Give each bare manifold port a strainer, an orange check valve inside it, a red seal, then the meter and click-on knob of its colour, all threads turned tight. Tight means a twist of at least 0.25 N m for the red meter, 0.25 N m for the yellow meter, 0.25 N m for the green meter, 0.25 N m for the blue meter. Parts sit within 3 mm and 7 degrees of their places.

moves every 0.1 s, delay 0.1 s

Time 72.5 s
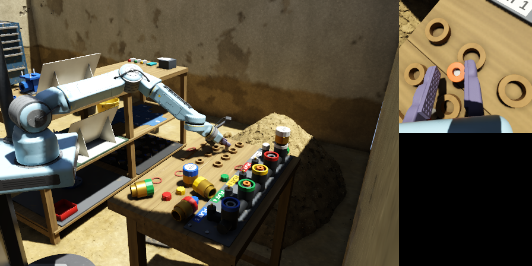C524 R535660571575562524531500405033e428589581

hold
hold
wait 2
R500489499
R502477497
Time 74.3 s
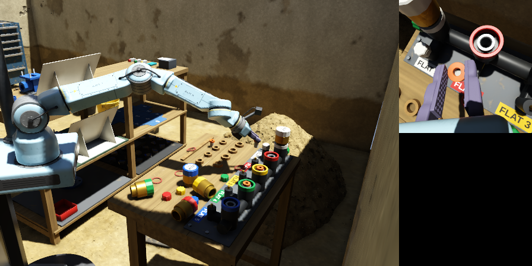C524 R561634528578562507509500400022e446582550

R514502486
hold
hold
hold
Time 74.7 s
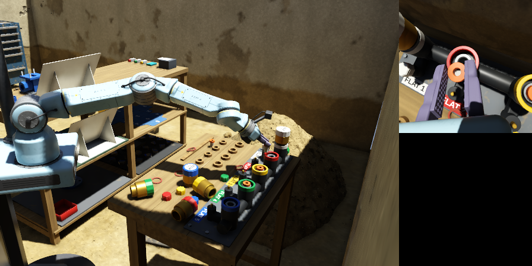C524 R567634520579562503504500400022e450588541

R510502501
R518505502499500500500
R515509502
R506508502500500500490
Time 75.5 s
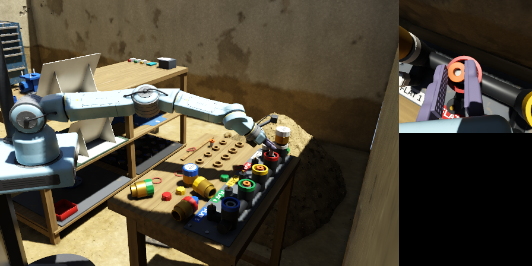C524 R573639520578562503504500400022e453598533

R500515500
R500519500
R500517500
hold
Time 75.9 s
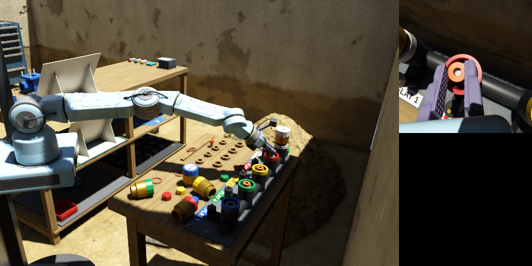C524 R573642520579561503504500400021e453600533

hold
hold
R500505500499500502510
R500501500499500502507
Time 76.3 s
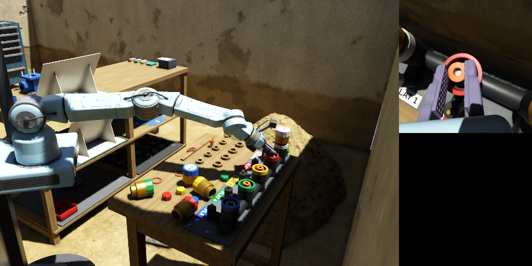C524 R573643521579561503503500400021e453600533

R499499500
R499495500
R500491499
R500487499
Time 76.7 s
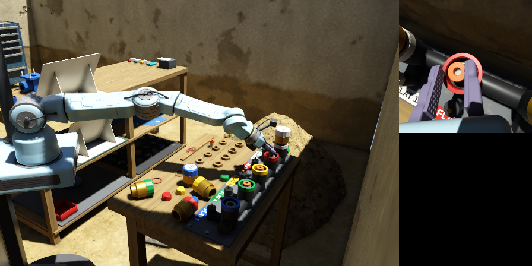C524 R573642521579562503504500400028e453600533

R499489503
R499496507
R499501506
hold
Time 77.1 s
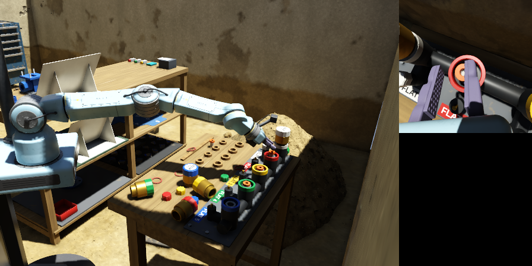C524 R573638522578562503504500400028e452597534

R500499500
R501500500500500500480
R500500500
hold
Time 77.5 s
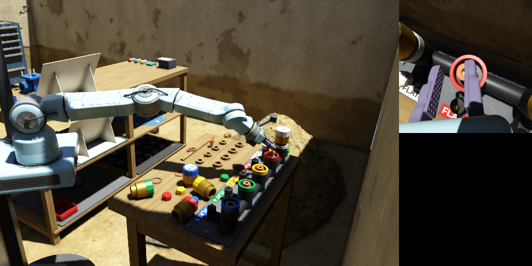C524 R573638522578562503504500400026e452597535

hold
hold
hold
R500501500
R500507500
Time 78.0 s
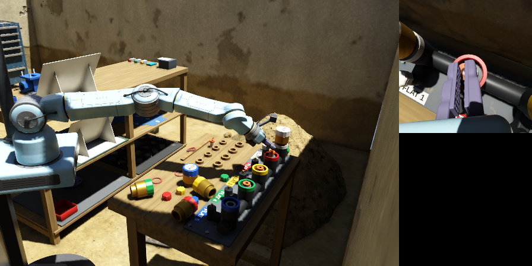C524 R573638522578562502504500400006e452597535

R500513500
R501516500
R500517500
R500524500
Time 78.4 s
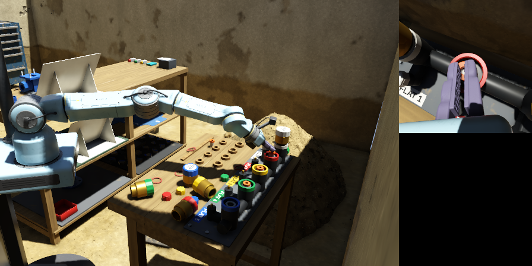C524 R573641522579561502503500400006e453599535

R500527500
R500521500
R500520500
hold
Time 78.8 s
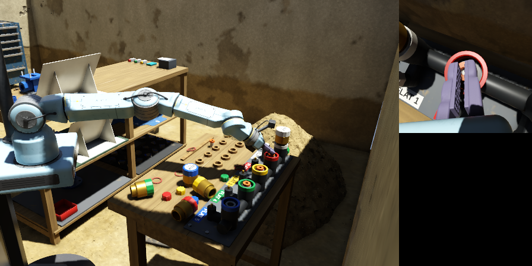C524 R573644522580560503503500400006e453601535

hold
R500500500
R498482502
R486475512499499504500
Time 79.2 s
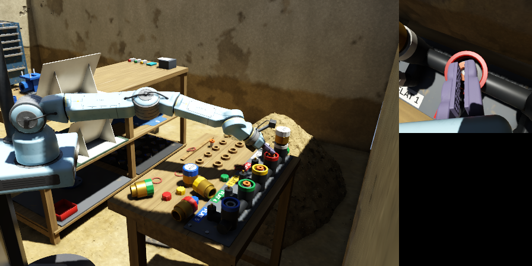C524 R573643522579561503503500400006e453600535

R472480523499498505500
R465493532499498506500
R461501535499498507527
R458506538499498507500e474479545
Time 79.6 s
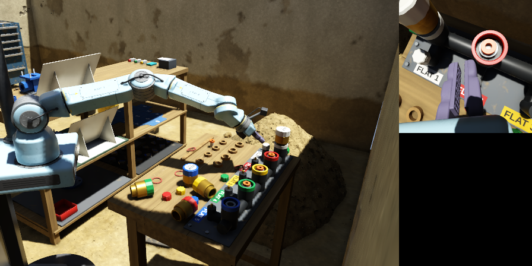C524 R561636533574567504506499400006e447587549

R458510539499498507500e471484543
R458511538499497507500
R458512537499497507500
R458513537499498507500
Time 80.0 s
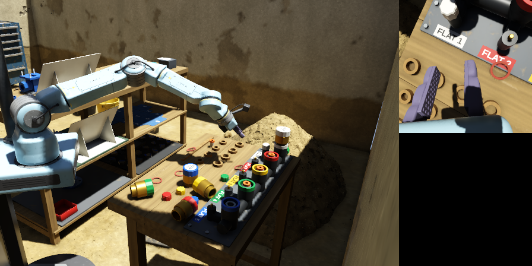C524 R544639551567574507511499401033e436578567

R458515538499498507500
R459516538499497507500
R460519537499497507500
R465521534499497507500e477504523
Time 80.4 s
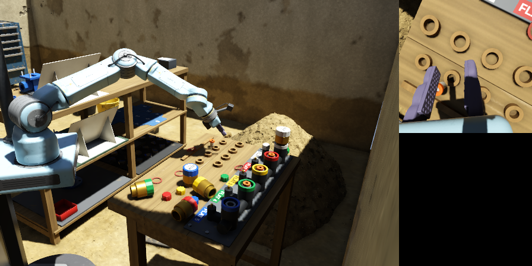C524 R527646568559580508515499401033e424574580

R472522528499498506500
R483517517499498505500
R493508507
hold
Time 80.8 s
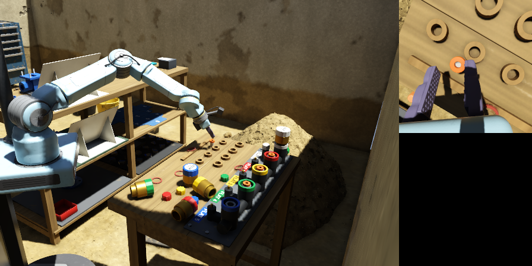C524 R517654578552585509518500402033e417576588

hold
R502510500
R504518500
R504518500
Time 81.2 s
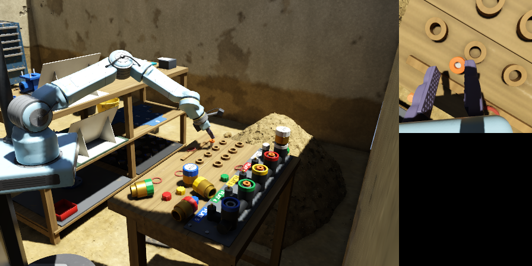C524 R517656578552585509518500402033e418577588

R503511501
R501504501
R500501502
R499500502500500500487
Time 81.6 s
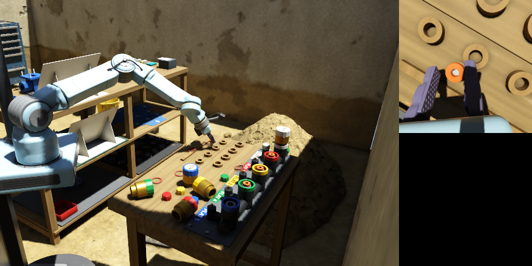C524 R519660579552585509518500402033e419581588

hold
hold
hold
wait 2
R500488500
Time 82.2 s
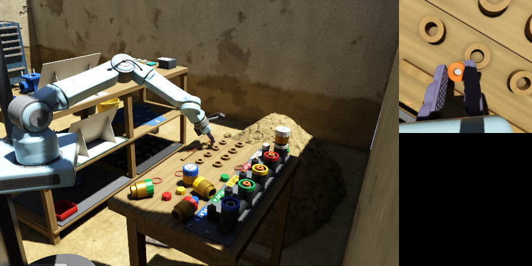C524 R518660579552585509518500402022e419581588

R500476497
R500468482500502500500
R501469466500503500500
R502473454500503500500
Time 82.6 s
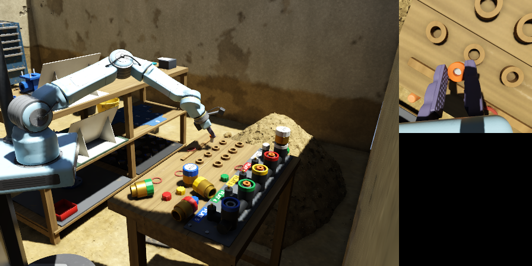C524 R518652576552585509517500401022e418575587

R501479448500503500500e508480482
R501484446500503500500
R501487446500503501500
R502488446500503501500
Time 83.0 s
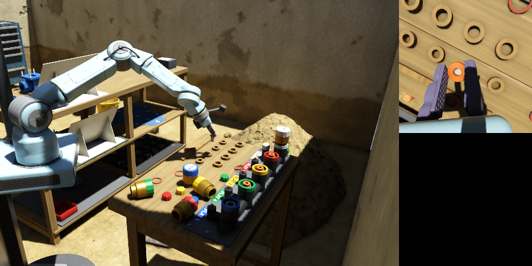C524 R518642555553585506513500401022e421565579

R502489445500503500500
R502490444500504500500e514492477
R502491444499504500500
R502493446499503500500
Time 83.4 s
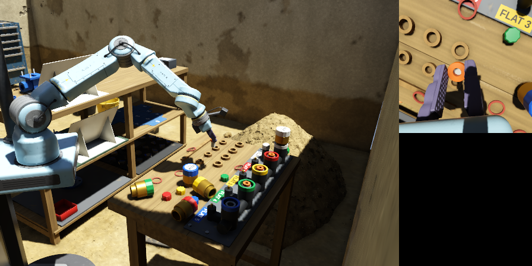C524 R517637530553585504507500400022e427560568

R502492445500503500500
R503492444500503500500
R503494444500503500500
R503495445500503500500e516502469
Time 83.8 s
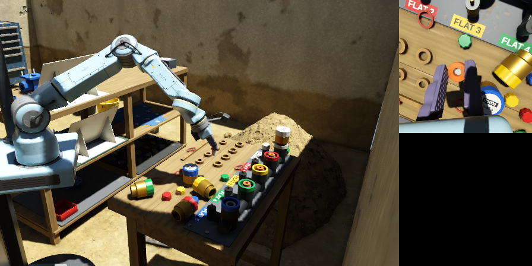C524 R517634507553585501503500400022e433557555

R503495444500503500500
R503496444500503500500
R503496444500503500500
R504497444500503500500
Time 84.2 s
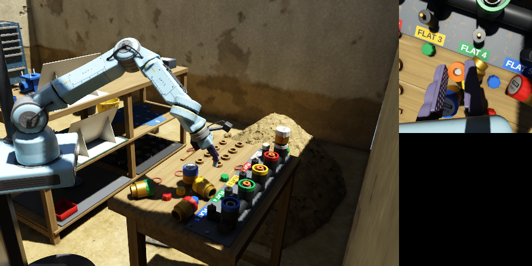C524 R517632482553585499498500400022e439558539

R506499445499503500500
R507501444499503499500e514514461
R508503446500503499500e513517460
R510507455500503500500
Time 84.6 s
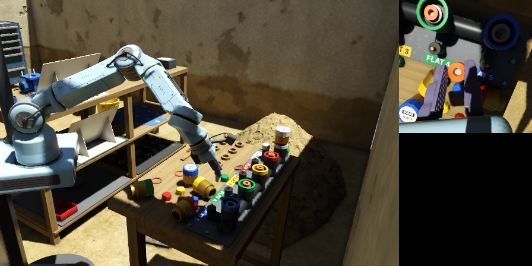C524 R518631458553585496494499400022e444562522

R511510467500503500500
R508508483
R503503495
hold
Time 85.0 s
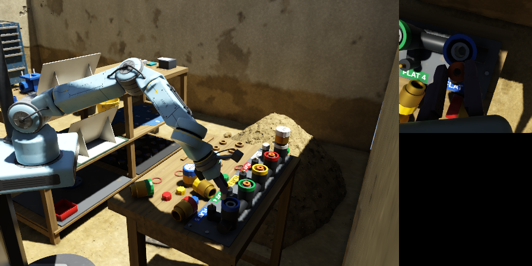C524 R522635443552585494490500400022e447569509

hold
R509503501
R516505502
R514507502
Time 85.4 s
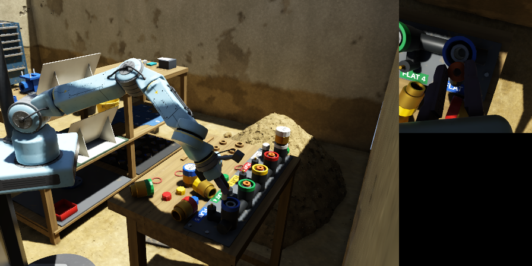C524 R523635443553585494490500401022e448570508

R507506500500501500490
R503507500
R501508500
R500509500
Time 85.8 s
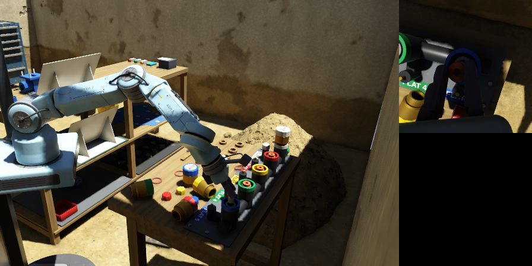C524 R527638443552585494489500401022e449574507

R500510500
R500511500
R500511500
R500514500
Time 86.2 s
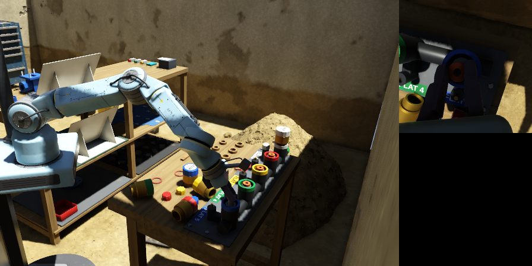C524 R527641443553585494489500401021e450576507

R500517500
R500516500
hold
hold
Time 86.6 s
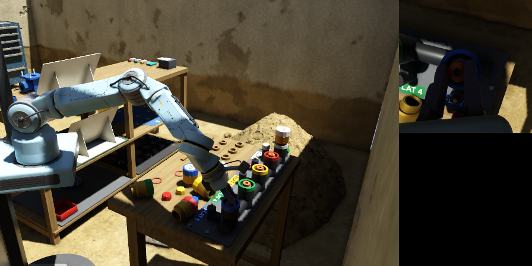C524 R527643443554584494489500401021e450576506

R500506500499499501510
R500501500499499501507
R501496501
R501496501
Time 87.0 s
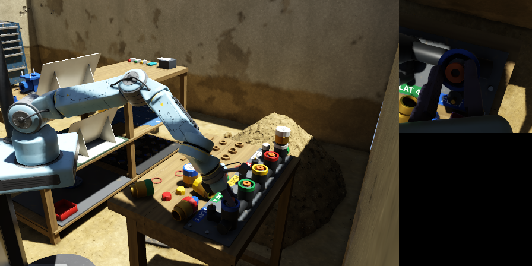C524 R527644443553584494490500401028e450577506

R500492500
R500487499
R500490503
R501498507
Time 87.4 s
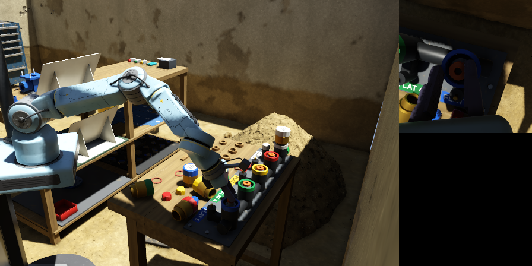C524 R527640443553584494490499400028e449575507

hold
hold
hold
R500500500500500500481
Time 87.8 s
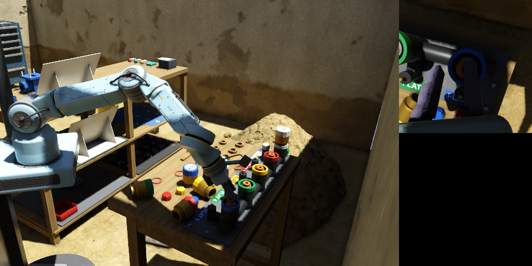C524 R528640445553584494490499401028e449574508

hold
hold
hold
hold
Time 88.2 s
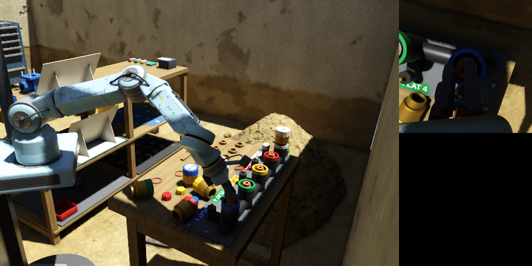C524 R528640445553584494490499401008e449574508

hold
R500503500
R500509500
R500514500
R500515500
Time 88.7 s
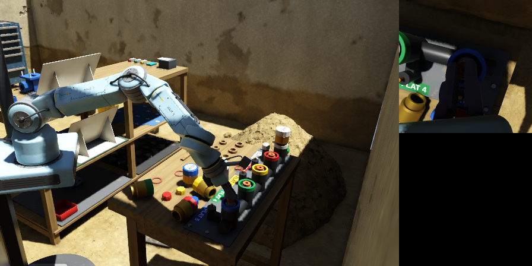C524 R528641445553584494490499401008e450575508

R500521500
R501526500
R500523501
hold
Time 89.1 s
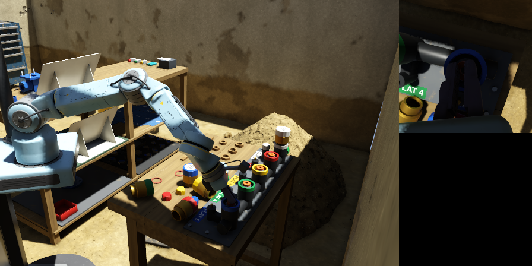C524 R528644445555583494490499401008e450577508

hold
R500500500
R496482502500500504500
R483473512e492476520
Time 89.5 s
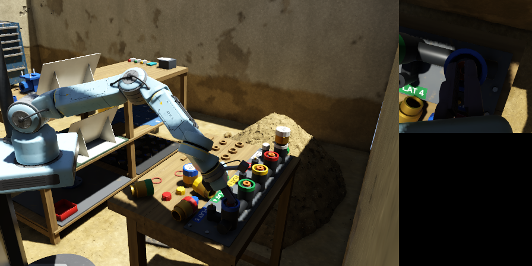C524 R527644445554584494490500401008e450576508

R467476524500500501500e487467535
R461489531500499502500e485468539
R458498532500500502540
R456503534500500502540
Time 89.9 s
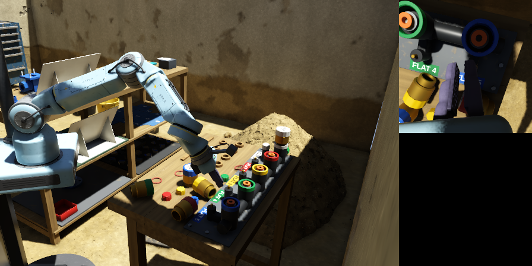C524 R516635454552585494490499400008e445564520

R455505535500499502540
R456507534500499502533
R456508533e481485531
R456509534501500501500e481488531
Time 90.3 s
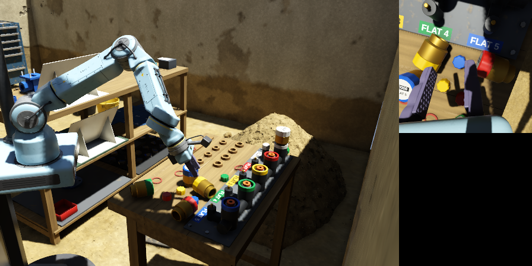C524 R498636469550586495491499400045e438553535

R457510533501500502500
R457512533
R457513534500499501500
R458514534500499502500
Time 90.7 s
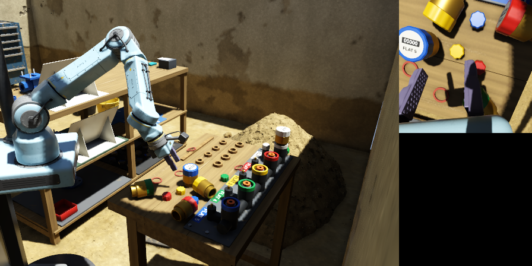C524 R480641484549587496492500400051e430548548

R460516532e484501528
R467519526e491508525
R476520520500499502500e496512519
R487514511e499508510
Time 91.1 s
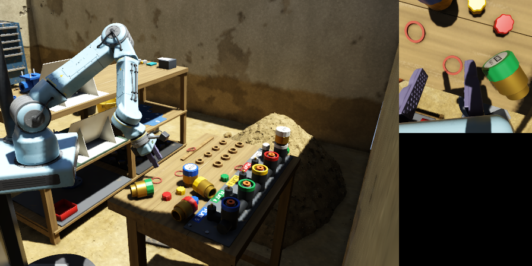C524 R464647499548588496493499400051e423548560

hold
hold
hold
R503514500
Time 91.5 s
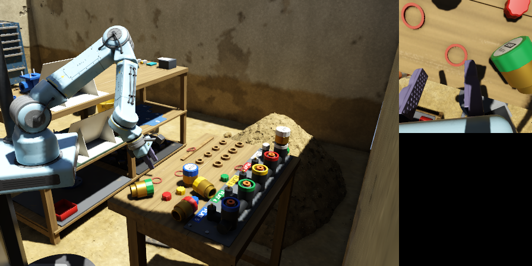C524 R460651502546589496493499400051e423550563

R506528500
R507533499
R506531499
R504523500
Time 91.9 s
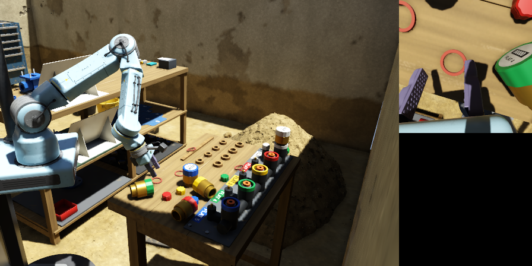C524 R462660501546589496493499400051e429559563

R503513500
R500505502
R500501503
R500501503500500500500
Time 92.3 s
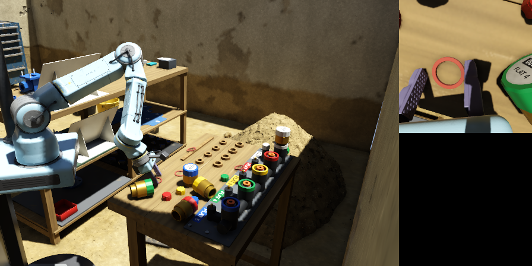C524 R463667501546588496493500400051e433565563

hold
hold
R500501501500500500488
hold
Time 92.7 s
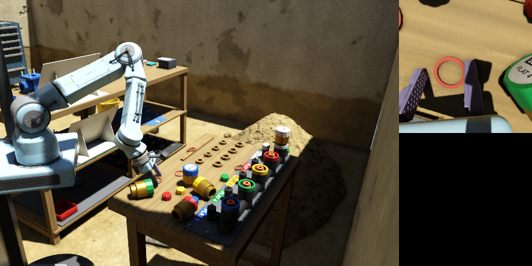C524 R463667502547588496493500400051e433565563

hold
hold
hold
hold
R500489500500500500497
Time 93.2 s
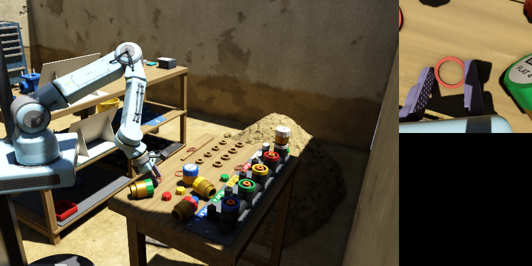C524 R463667502547588496493500400041e433565563

R502477498e490481499
R511470488500501500500
R523470477500502500500
R530474468500503500500
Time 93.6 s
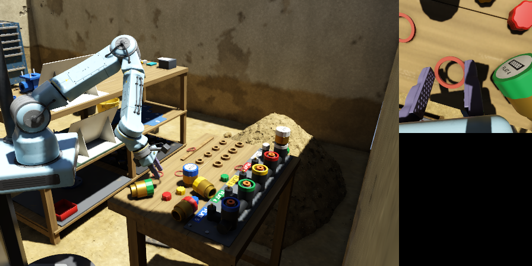C524 R467657499547588496492500400040e430558561

R533478465500503500500
R534482465500503500500e512497473
R534483465500503500500e513502474
R534485464499503500500
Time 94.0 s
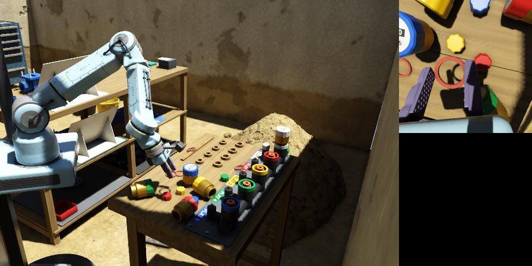C524 R480648483546588494487500401040e433553549

R535486464499503500500
R536488464500503500500
R536489464500502499500
R536490465500502499500e516516471
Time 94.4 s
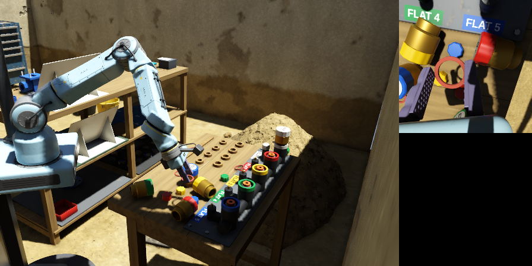C524 R495642466546589492483500401040e439556536

R537490465500503499500
R537493465500503500500
R536495466500503500500
R533500471500503499500
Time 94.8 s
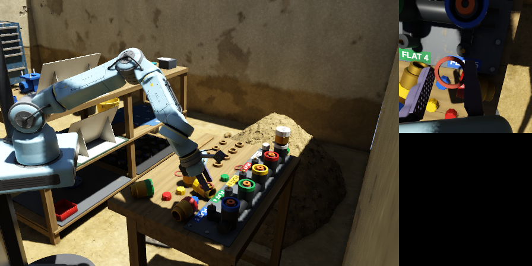C524 R511639450545589490479500402040e445563522

R527504479500502499500
R516504489
hold
hold
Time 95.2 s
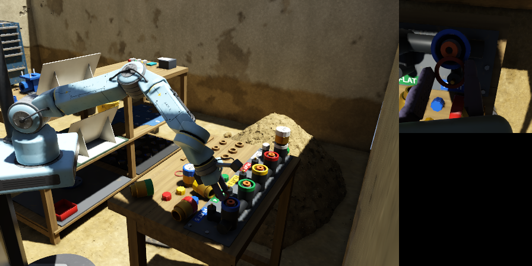C524 R520640442545588489476500403040e449571510

hold
R511505498
R520508497
R517509497
